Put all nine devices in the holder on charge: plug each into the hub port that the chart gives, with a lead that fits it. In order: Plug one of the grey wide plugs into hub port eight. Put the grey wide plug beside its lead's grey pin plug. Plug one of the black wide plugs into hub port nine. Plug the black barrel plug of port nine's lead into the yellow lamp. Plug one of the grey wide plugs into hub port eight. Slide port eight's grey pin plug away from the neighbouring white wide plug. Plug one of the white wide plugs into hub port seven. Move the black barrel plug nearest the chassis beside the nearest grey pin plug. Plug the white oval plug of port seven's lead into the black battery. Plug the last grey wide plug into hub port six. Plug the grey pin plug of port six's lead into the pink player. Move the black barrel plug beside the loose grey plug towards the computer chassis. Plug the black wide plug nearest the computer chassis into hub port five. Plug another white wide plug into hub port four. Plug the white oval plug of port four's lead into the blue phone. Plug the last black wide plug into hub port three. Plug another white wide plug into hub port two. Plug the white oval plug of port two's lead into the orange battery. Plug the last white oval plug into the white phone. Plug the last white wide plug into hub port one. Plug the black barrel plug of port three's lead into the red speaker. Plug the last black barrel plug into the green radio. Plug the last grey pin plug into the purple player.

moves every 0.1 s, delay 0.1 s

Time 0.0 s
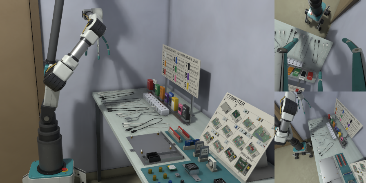C518 R432621816500600500484500599175t500404700i583548700m417548700e440562725

R499499500
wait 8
R498501500500499500500
R498507500500492500500t500506500i495497500m505497500
R499515501500485500500t500512500i490494500m510494500
R499522501500479500500t500512500i490494500m510494500
R499528500500476500500t500511500i491495500m509495500e518516501
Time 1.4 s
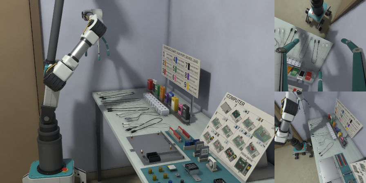C518 R432623816500600500477500597167t500410700i578545700m422545700e442563726

R499531500500475500500t500511500i490495500m510495500
R498533500500475500500t500511500i490495500m510495500
R499535500500476500500t500511500i491495500m509495500
R499535501500476500500t500511500i491494500m509494500
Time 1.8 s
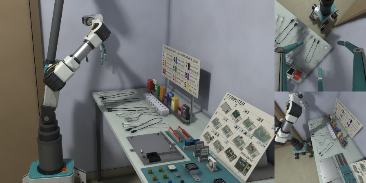C518 R432633816500600500452500588137t500426700i565538700m435538700e448569726

R498534500500476500500t500511500i491494500m509494500e517521502
R498532500501475500500t500511500i490494500m510494500e515519502
R498529500501475500500t500511500i490494500m510494500e515520501
R499525500501477500500t500511500i490494500m510494500e514520502
